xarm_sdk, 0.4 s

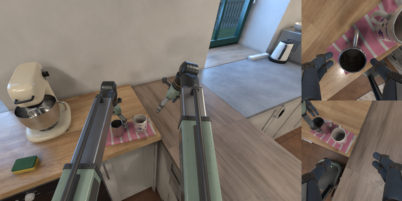R 559 -350 230, 34 16 -93, 42 -91 0, 102, tips 0 -60 145, 12 59 147, -12 59 147. L 669 -98 90, 0 0 -100, -73 -68 0, 91, tips 0 55 145, 12 -53 147, -12 -54 147. Camera 39 -35 745, 71 -31 -63, -40 -92 0
right.set_servo_cartesian([559.4, -350.0, 229.6, 180.0, -22.3, 25.1])
right.set_gripper_position(688)
right.move_thumb(0.0, -60.1, 145.3)
right.move_index(11.5, 59.1, 147.0)
right.move_middle(-11.5, 59.0, 146.9)
left.set_servo_cartesian([669.3, -98.3, 89.8, -179.9, -0.1, -47.2])
left.set_gripper_position(615)
left.move_thumb(0.0, 54.7, 145.4)
left.move_index(11.5, -53.5, 146.9)
left.move_middle(-11.5, -53.8, 146.9)

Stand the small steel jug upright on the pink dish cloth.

right.set_gripper_position(691)
right.move_thumb(0.0, -60.8, 145.5)
right.move_index(11.5, 59.4, 146.9)
right.move_middle(-11.5, 59.9, 146.8)
left.set_servo_cartesian([658.2, -73.4, 154.8, -179.8, -0.1, -45.2])
left.set_gripper_position(618)
left.move_thumb(0.0, 54.9, 145.4)
left.move_index(11.5, -54.3, 146.7)
left.move_middle(-11.5, -54.4, 146.6)
